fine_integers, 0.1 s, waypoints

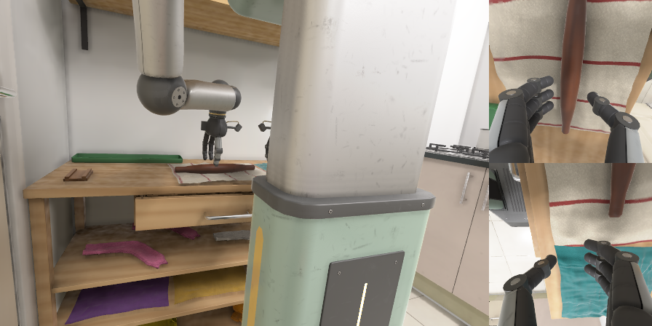R 412 -196 868, 5 1 -100, 100 8 5, 43, tips 0 -31 145, 23 30 146, 0 30 146, -23 30 146. L 484 30 858, 10 0 -100, -100 -2 -10, 53, tips 0 36 145, 23 -35 147, 0 -35 147, -23 -35 147. Base. Camera -362 238 1014, 92 -36 -19, -35 -93 8
41171,-19633,86771,21175,22835,604,4342,0,-3143,14460,2303,2969,14641,0,2969,14641,-2303,2969,14641,48425,2997,85776,-21991,21462,-1062,5311,0,3608,14519,2303,-3488,14697,0,-3473,14682,-2303,-3483,14655,0,0,0

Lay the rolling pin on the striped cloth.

41225,-19720,86704,21177,22838,612,4398,0,-3141,14468,2303,2983,14637,0,2983,14637,-2303,2983,14636,48569,2930,84387,-22064,21406,-950,4551,0,2677,14318,2303,-3028,14596,0,-3013,14581,-2303,-3034,14555,-73,-3,-1
